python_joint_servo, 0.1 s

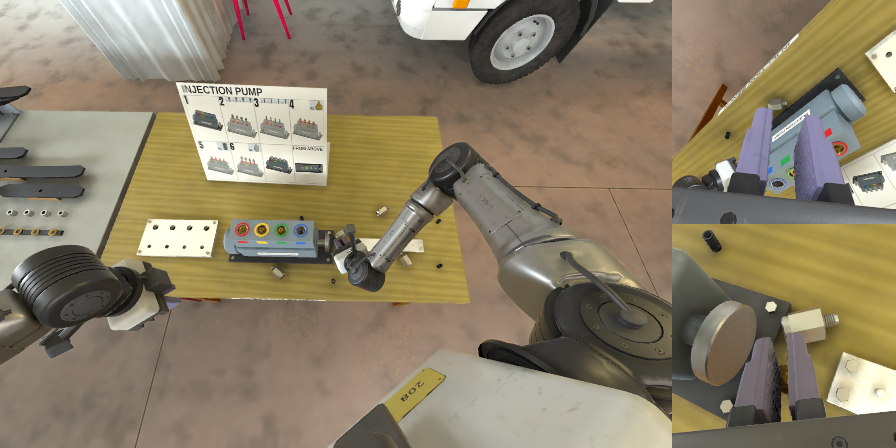R joints 58 35 -126 114 -12 -86 -54, 392 -178 48, 78 -9 -62, -12 -99 -1, 10. L joints 103 49 -112 124 90 -76 -17, 424 205 319, 0 0 -100, 100 -2 0, 20. Torso joints 447. Base. Camera 207 -32 791, 31 -21 -93, -57 -82 0
right.servo_j([1.012, 0.614, -2.193, 1.993, -0.202, -1.496, -0.947])
right.gripper.move(0.010)
left.servo_j([1.795, 0.854, -1.946, 2.166, 1.575, -1.320, -0.304])
left.gripper.move(0.020)
torso.move(0.447)
base.move(0.000, 0.000, 0.000)

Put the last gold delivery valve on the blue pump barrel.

right.servo_j([1.100, 0.647, -2.178, 2.136, -0.135, -1.565, -0.999])
right.gripper.move(0.000)
